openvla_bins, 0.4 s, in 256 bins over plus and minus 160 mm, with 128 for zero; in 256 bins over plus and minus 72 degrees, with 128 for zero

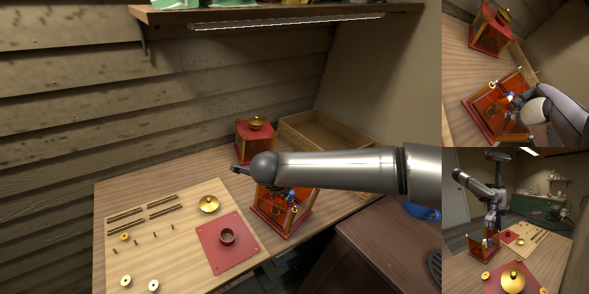R 154 134 566, 2 79 61, 68 -46 57, 1, tips 13 32 105, 18 45 106, 4 46 105, -11 43 102. Base. Camera 595, 0 -79 -61

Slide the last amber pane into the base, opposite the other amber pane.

128 127 128 128 128 128 0 128 128 128 128 128 128 128 128 128 128 128 128 128 128 128
